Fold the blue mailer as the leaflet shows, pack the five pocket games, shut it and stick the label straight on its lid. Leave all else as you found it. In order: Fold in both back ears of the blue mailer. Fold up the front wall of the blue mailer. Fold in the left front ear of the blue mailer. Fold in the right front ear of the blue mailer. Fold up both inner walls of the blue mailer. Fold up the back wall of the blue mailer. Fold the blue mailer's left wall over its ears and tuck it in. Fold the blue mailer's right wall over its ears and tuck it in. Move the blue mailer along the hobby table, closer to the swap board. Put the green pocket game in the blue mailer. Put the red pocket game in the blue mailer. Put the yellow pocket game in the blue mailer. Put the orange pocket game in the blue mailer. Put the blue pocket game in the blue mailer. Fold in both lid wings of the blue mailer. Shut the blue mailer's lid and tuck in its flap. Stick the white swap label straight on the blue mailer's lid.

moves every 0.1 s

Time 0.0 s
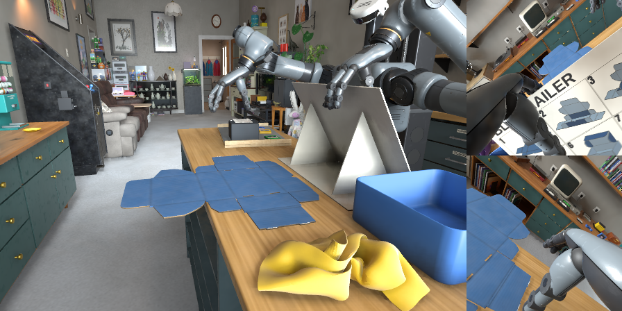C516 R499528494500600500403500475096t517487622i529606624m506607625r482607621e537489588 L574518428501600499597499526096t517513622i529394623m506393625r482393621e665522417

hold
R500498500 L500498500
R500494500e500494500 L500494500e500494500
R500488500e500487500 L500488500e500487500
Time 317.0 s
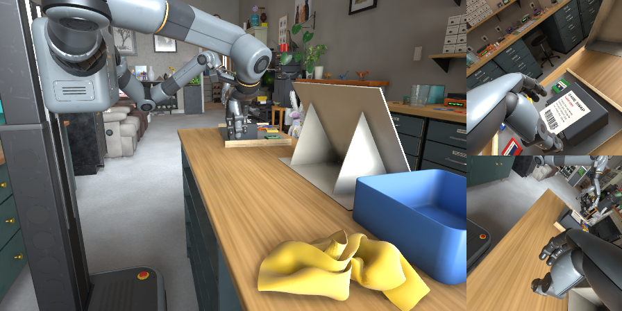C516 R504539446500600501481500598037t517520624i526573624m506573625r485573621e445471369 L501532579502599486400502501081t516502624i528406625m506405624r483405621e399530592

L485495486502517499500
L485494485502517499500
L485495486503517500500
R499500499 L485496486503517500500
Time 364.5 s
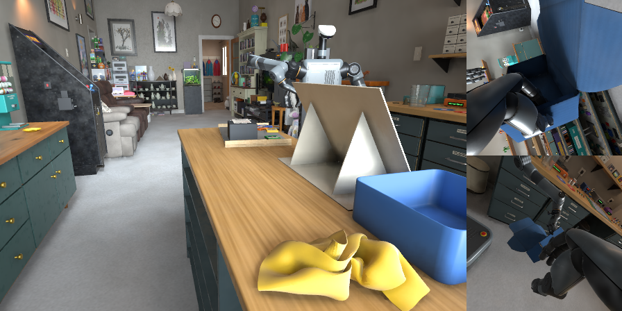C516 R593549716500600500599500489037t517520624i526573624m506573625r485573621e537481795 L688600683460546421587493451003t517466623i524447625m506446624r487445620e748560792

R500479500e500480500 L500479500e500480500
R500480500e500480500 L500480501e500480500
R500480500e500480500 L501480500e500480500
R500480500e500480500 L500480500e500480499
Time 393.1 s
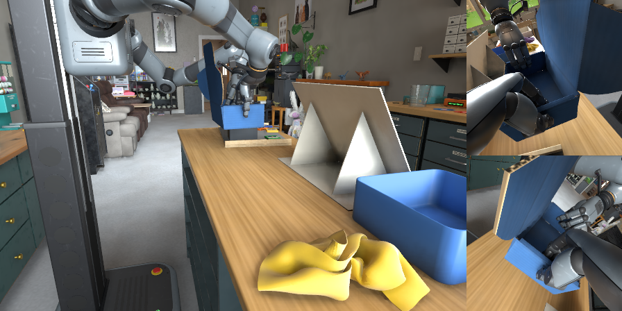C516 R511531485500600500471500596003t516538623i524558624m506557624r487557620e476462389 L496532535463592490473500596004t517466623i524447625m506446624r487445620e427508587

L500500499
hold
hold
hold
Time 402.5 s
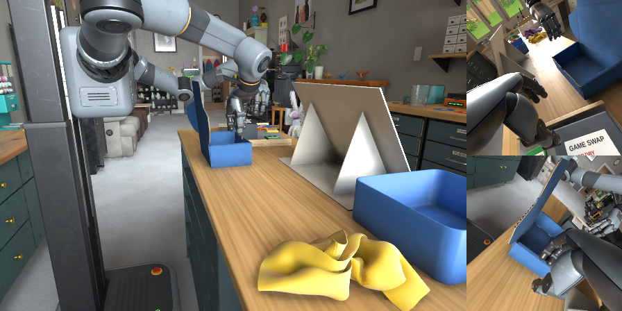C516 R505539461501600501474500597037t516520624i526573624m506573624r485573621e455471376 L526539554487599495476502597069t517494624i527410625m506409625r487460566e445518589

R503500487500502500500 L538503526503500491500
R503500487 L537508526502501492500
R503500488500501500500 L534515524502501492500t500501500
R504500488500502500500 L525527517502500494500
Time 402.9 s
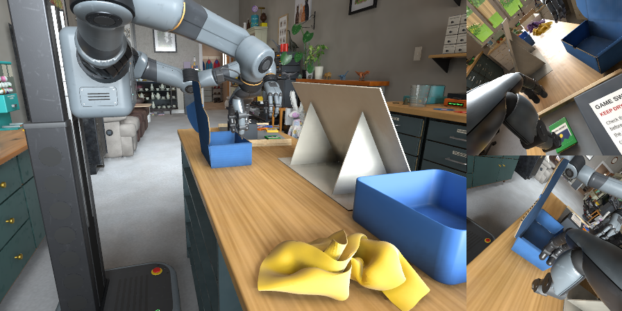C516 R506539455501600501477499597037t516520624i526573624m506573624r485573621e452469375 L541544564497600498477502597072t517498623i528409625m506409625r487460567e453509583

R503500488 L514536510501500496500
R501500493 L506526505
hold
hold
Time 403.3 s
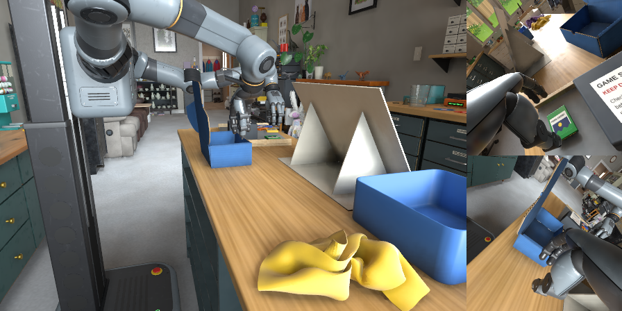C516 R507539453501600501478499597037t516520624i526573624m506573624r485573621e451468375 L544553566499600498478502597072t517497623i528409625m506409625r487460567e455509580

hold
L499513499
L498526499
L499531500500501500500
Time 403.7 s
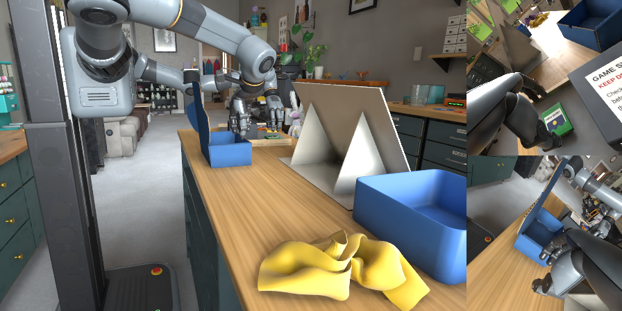C516 R507539453501600501478500597037t516520624i526573624m506573624r485573621e451468375 L543560566499600498478502597072t517497623i528409625m506409625r487460567e455511579

L500529500
L500520500
L499512500
L499505500
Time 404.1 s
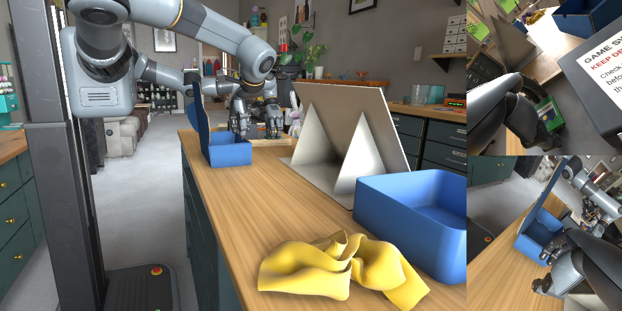C516 R507539453501600501478500597037t516520624i526573624m506573624r485573621e451468375 L543568566499600498478502598072t517497623i528409625m506409625r487460567e456513577

hold
hold
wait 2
L501500500
hold
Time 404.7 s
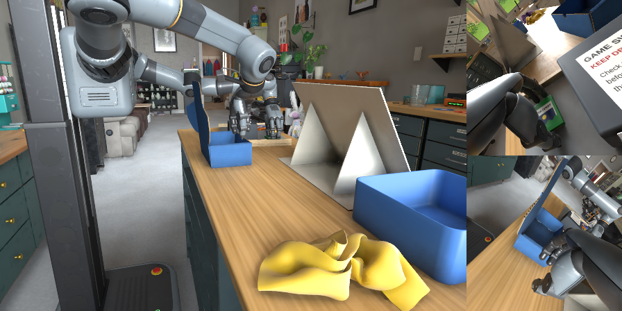C516 R507539453501600501478500597037t516520624i526573624m506573624r485573621e451468375 L543568566500600498478502598072t517497623i528409625m506409625r487460567e456513577

hold
hold
Lt500494500i500504500m500505500
hold
Lt500494500i500504500m500505500
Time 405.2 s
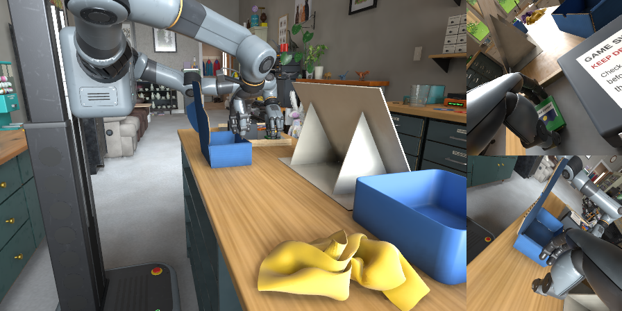C516 R507539453501600501478500597037t516520624i526573624m506573624r485573621e451468375 L543568566500600498478502598064t517494623i527413625m506413625r487460567e456513576

Lt500495500i500504500m500505500
Lt500495500i500504500m500505500
Lt500499500i500505500m500499500
Lt500496500i500501500m500501500
Lt500490500i500503500m500504499r500500498
Lt501483499i500506500m500508499r500500497
Lt501482499i500507500m500508499
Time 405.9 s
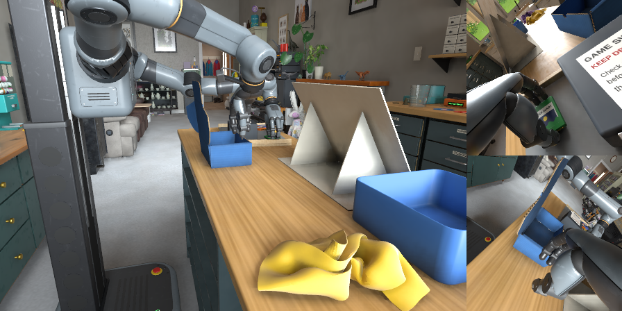C516 R507539453501600501478500597037t516520624i526573624m506573624r485573621e451468375 L543568566500600498478501598060t517491623i527415625m506416624r487460565e456513577

L500500500t501482499i499508500m500509499r500500497
Lr500500497
Lr500500497
Lr500500497
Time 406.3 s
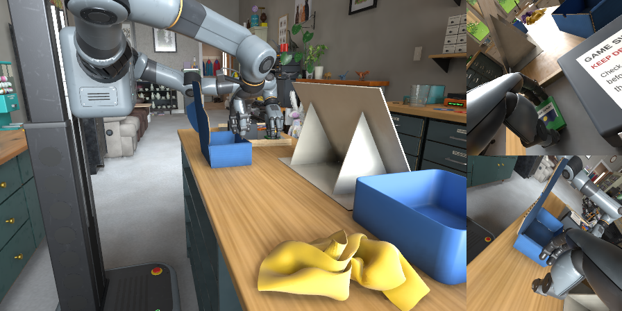C516 R507539453501600501478500597037t516520624i526573624m506573624r485573621e451468375 L543568566500600498478502598059t517491624i527416625m506416625r487460561e456513577

hold
L500499500r500500497
L500497500
L500495500
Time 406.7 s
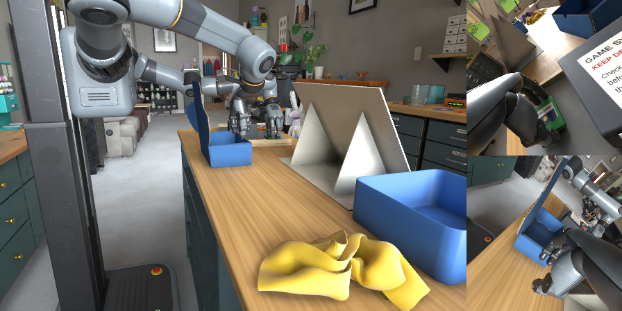C516 R507539453501600501478500597037t516520624i526573624m506573624r485573621e451468375 L543567566500600498478502598059t517491624i527416625m506416625r487460558e456512577

L500492500r500499499
L500488500
L500482500
L498472498r500499499
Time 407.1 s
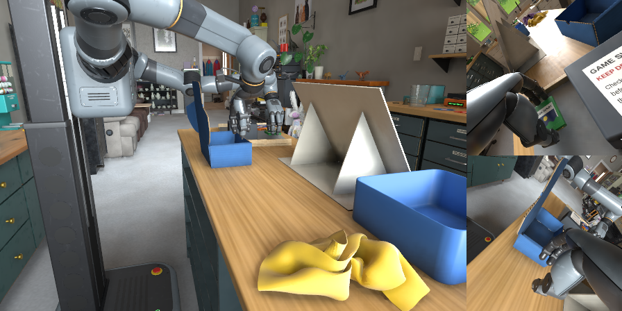C516 R507539453501600501478500597037t516520624i526573624m506573624r485573621e451468375 L543562566500600498478502598059t517491624i527416625m506416625r487459558e455512578

L495461495
L490458488500501500500e490499515
L483463478e488504516
L476472469500502501500
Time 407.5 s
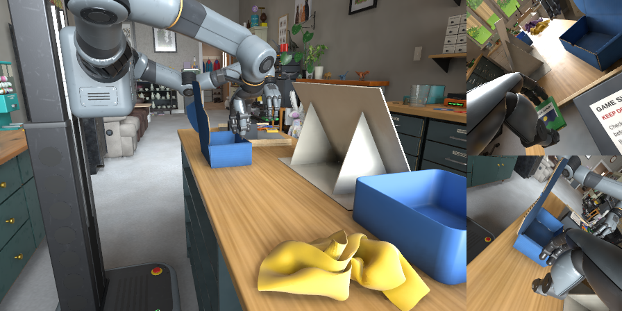C516 R507539453501600501478499597037t516520624i526573624m506573624r485573621e451468375 L538544559500600499479501598059t517491624i527416625m506416625r487458557e451512584

L472481464500502501500
L471487462500502501500
L470491461500503501500
L470494460
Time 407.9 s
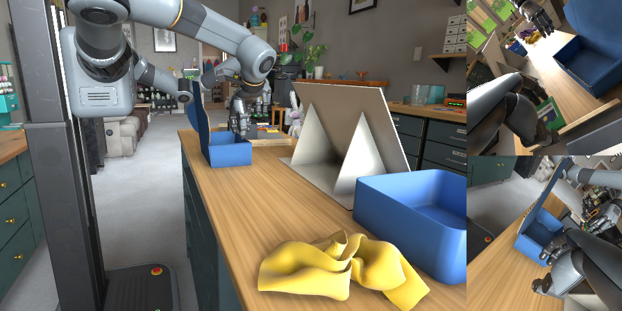C516 R507539453501600501478499597037t516520624i526573624m506573624r485573621e451468375 L525538542500600500483500598059t517491624i527416625m506416625r487458557e445519587

L470497460499503500500
L470501460499503500500
L470506460500502501500
L470509461500502501500
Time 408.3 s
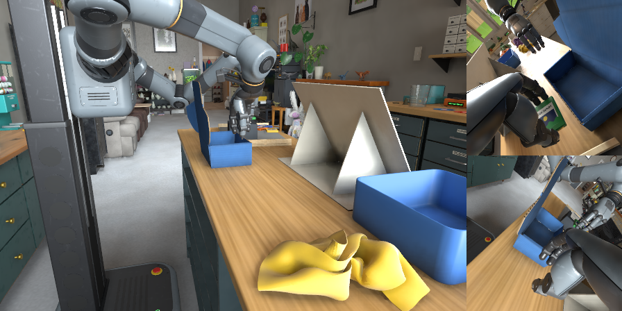C516 R507539453501600501478500597037t516520624i526573624m506573624r485573621e451468375 L512539525500600500486500599059t517491624i527416625m506416625r487458557e441526586

L470511461500503501500
L471515462
L473521465500502500500
L477528469500502500500
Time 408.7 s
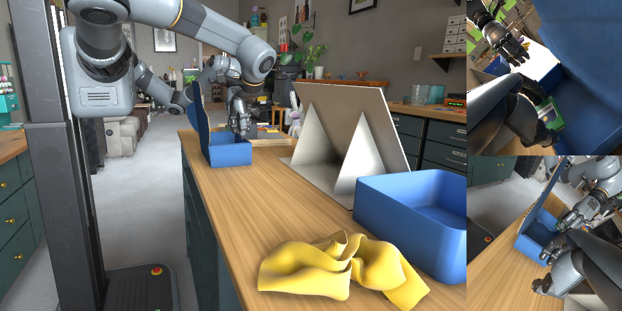C516 R507539453501600501478500597037t516520624i526573624m506573624r485573621e451468375 L499547508500600500489500599059t517491624i527416625m506416625r487458557e437533583

L480536474500502500500
L486542482
L492546490
L496540496
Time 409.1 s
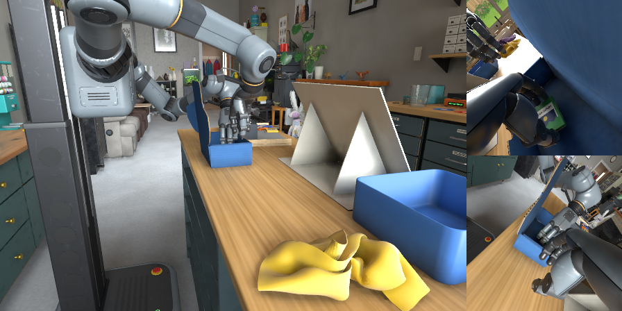C516 R507539453501600501478500597037t516520624i526573624m506573624r485573621e451468375 L494563502499600500491500600059t517491624i527416625m506416625r487458557e431540581

L498525499
L500511500
L500504500
hold
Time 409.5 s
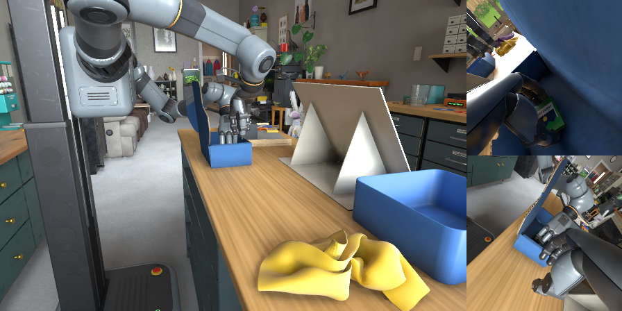C516 R507539453501600501478500597037t516520624i526573624m506573624r485573621e451468375 L494569501500600499491501600059t516491624i527416625m506416625r487458557e429541581

hold
Lt502487499i500506499m500507499r500499500
Lt501496500i500502500m500502500r500499500
Lt500501500i500499500m500499500r500501500
Lt500501500i500498500m500498500r500501500
L500502501t500501500i500498500m500498500
Lt500502500i500497500m500497500
Lt500506500i501494500m500493500r500500502
Lt500508500i501491500m500490500r500501505
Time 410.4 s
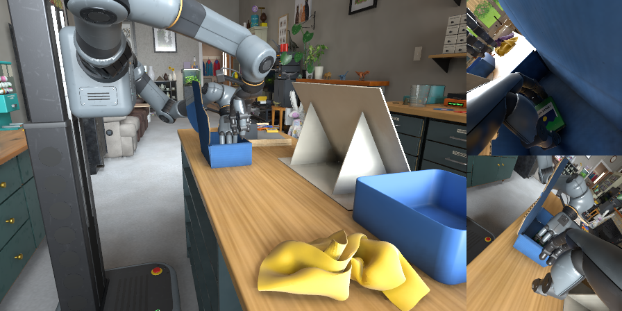C516 R507539453501600501478500597037t516520624i526573624m506573624r485573621e451468375 L494569501500600500491500600069t517496624i527410625m506412624r487458558e429541581

Lt500509500i501491500m500490501r500501505
Lt500505500i500496500m500491501r500501506
Lt501500500i500501500r500501505
Lt500498500i500503500m500494500
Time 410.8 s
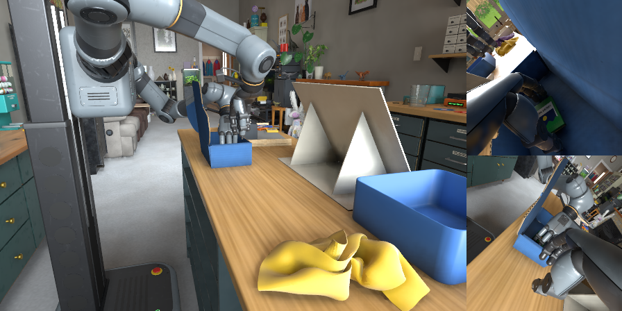C516 R507539453501600501478500597037t516520624i526573624m506573624r485573621e451468375 L494569501500600499490501600080t517502624i528405625m506406624r487460565e428541581

Lt500498500r500500502
Lt500499500r500500501
hold
L500499500t500498500i500502500m500501501r500500501
L500484500t500495500i500504500m500505501
L501467501i500504500m500505500
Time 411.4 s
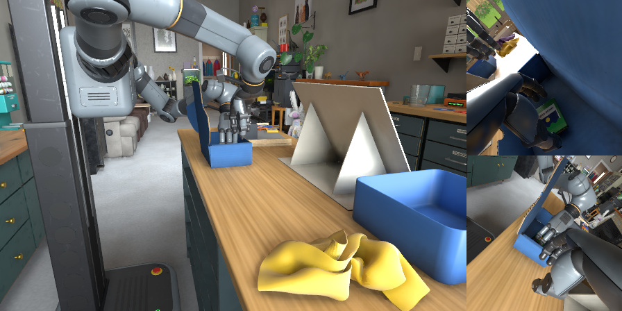C516 R507539453501600501478500597037t516520624i526573624m506573624r485573621e451468375 L494565501500600500490500600073t517497624i528409625m506407625r487460567e429541581

L501456504t500496500i500504500m500504500
L501453509t500497500i500503500m500505500
L502458522500498501500t500492500i500503500m500504500r500500499e506489508
L504466535500496501500t501476498i499511500m500512499r500500497
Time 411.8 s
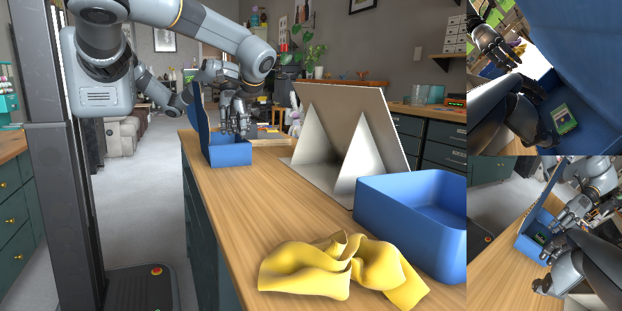C516 R507539452501600501478499597037t516520624i526573624m506573624r485573621e451468375 L495546508500600500488500599062t517491624i527413625m506412625r487460566e434535583

L505475543500495500500t500497500i500502500m500502500r500500499
L506482548500494500500t500507500i500498500m500499500r500500501
L506488550500494500500
L506492551500494500500
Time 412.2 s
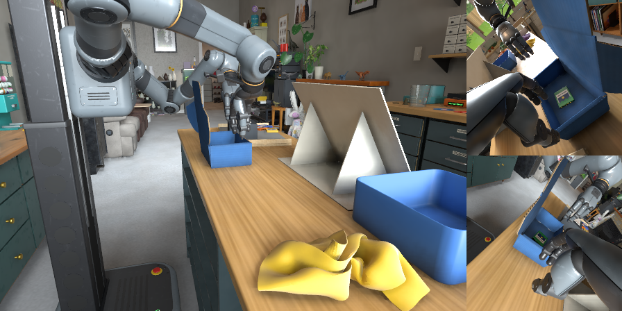C516 R507539453501600501478499597037t516520624i526573624m506573624r485573621e451468375 L497539529500600499480501598062t517492624i527414625m506414625r487460567e429532592

L506494551500494501500
L506495551500495501500
L507495551500495500500
L506496551500494500500
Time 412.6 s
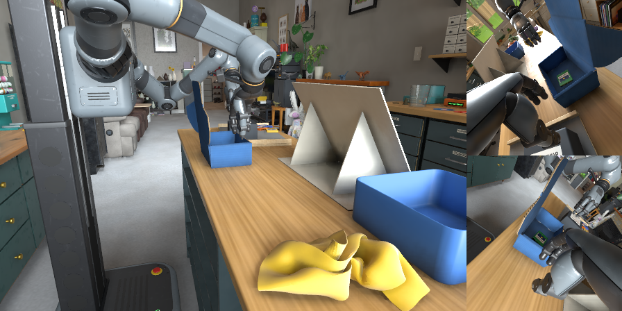C516 R507539453501600501478499597037t516520624i526573624m506573624r485573621e451468375 L500537552500600499471501596064t517493624i527413625m506413625r487460567e422529599

L506497552500494500500
L506498552501494500500e492494508
L506500551501494500500
L506501551500494500500
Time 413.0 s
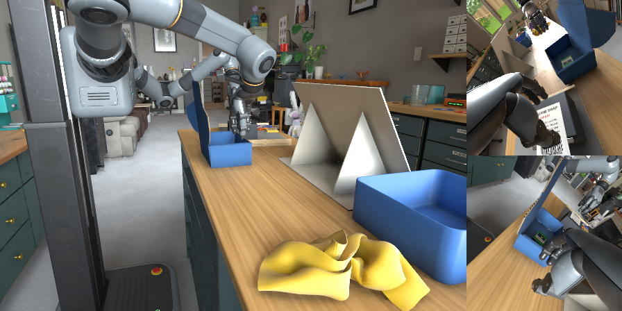C516 R507539453501600501478499597037t516520624i526573624m506573624r485573621e451468375 L503536575500600499463501593064t517493624i527413625m506413625r487460567e418526603

L506502551500494500500
L506502551501494500500
L506503551501494500500
L506504552500494500500
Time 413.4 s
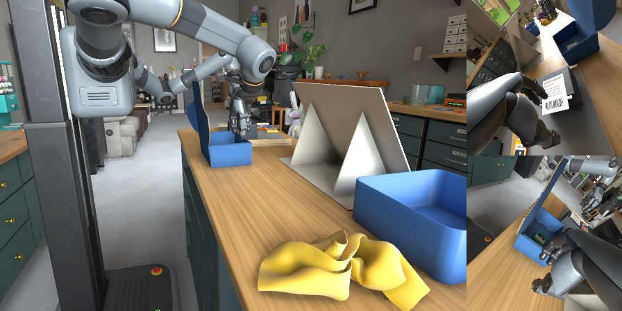C516 R507539453501600501478500597037t516520624i526573624m506573624r485573621e451468375 L505538598500600499455501589064t517493624i527413625m506413625r487460567e417522606

L506505551500494500500
L506507550501494499500
L506510550501494499500
L506516547501494500500
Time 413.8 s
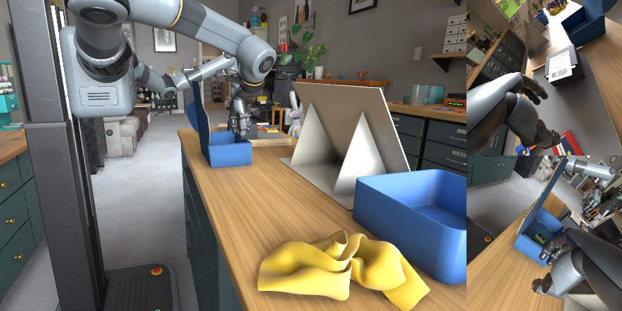C516 R507539453501600501478500597037t516520624i526573624m506573624r485573621e451468375 L508542620500600498447502585064t517493624i527413625m506413625r487460567e420516607

L505528536501496500500
L503536523501497500500
L501525510
L501509503
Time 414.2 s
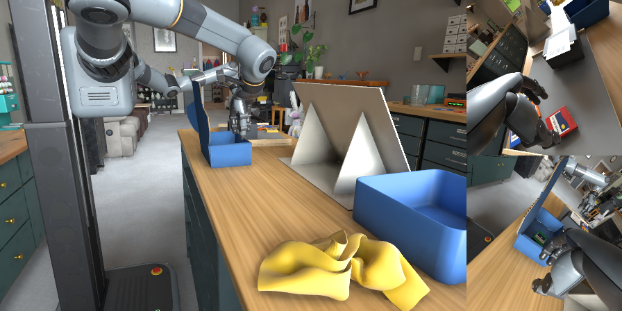C516 R507539453501600501478500597037t516520624i526573624m506573624r485573621e451468375 L509553629500600498444501583064t517493624i527413625m506413625r487460567e424515606

hold
L500499499
L500502499
L500512501500499500500
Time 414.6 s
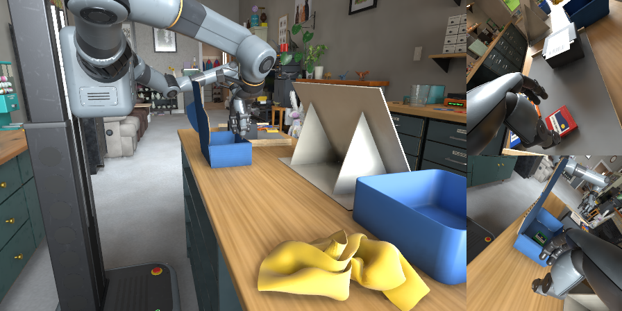C516 R507539453501600501478500597037t516520624i526573624m506573624r485573621e451468375 L509554628500600499444501583064t517493624i527413625m506413625r487460567e424515606

L500523501
L499529500500499500500
L500528500
L500520501
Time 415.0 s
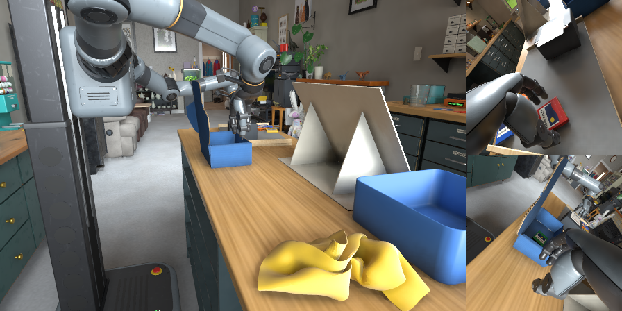C516 R507539453501600501478500597037t516520624i526573624m506573624r485573621e451468375 L509566629500600499443501582064t517493624i527413625m506413625r487460567e424519604

L500512500
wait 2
L500500500
hold
Lt500497500i500502500m500503500
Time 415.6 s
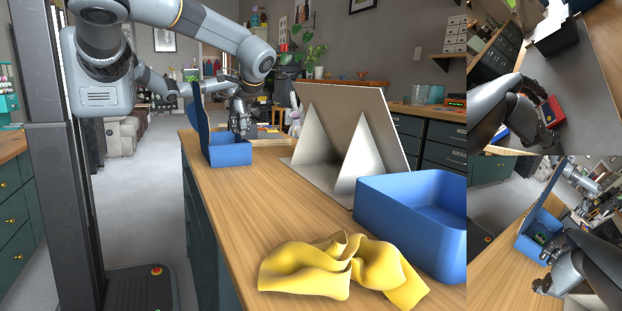C516 R507539453501600501478500597037t516520624i526573624m506573624r485573621e451468375 L509568629500600499443501582064t517494624i527413625m506413625r487460567e425519603

Lt500495500i500504500m500505500
Lt500495500i500504500m500505500
Lt500495500i500504500m500505500
Lt500496500i500505500m500505500
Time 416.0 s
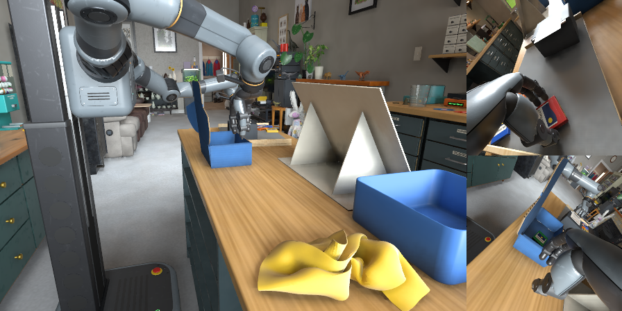C516 R507539453501600501478500597037t516520624i526573624m506573624r485573621e451468375 L509568629500600499443501582056t517490624i527417625m506418625r487460567e425519603

Lt500496500i500505500m500505500
Lt500501500i500501500m500499500
Lt500494500i500501500m500502500r500500499
Lt501487499i500504500m500505499r500500497
Lt501482498i500507499m500508498
Lt501484498r500500497
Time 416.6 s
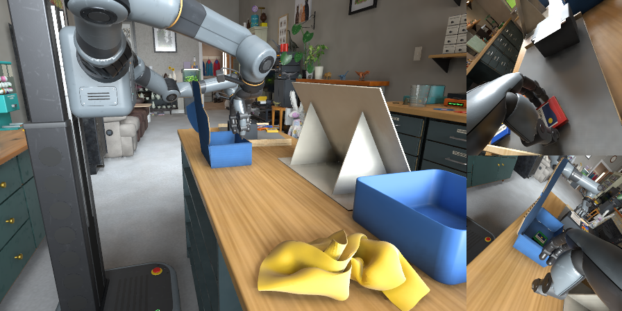C516 R507539453501600501478500597037t516520624i526573624m506573624r485573621e451468375 L509568629500600499443501582051t517488624i527420625m506420625r487460564e425519604

Lt501483498i499509499m500510498r500500497
Lr500500497
Lr500500497
Lm500509498r500500497
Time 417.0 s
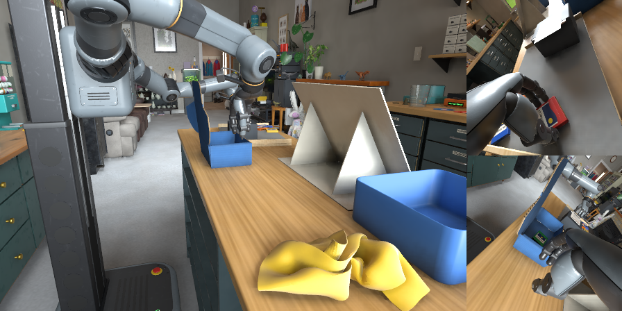C516 R507539453501600501478500597037t516520624i526573624m506573624r485573621e451468375 L509568629500600499443501582051t517488624i527420625m506421625r487460560e425519604

hold
L500498500r500499498
L500496500
L500493500
